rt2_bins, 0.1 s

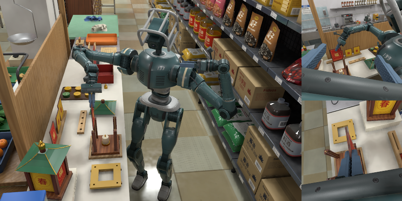R 514 -176 310, 55 36 -75, 54 -84 0, 3. L 236 233 548, 24 -97 -7, -93 -20 -32, 110. Base. Camera 1482 619 1154, -76 -35 -55, -43 90 4

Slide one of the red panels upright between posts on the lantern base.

0 128 128 127 128 128 128 254 128 128 128 128 128 128 0 128 128 128
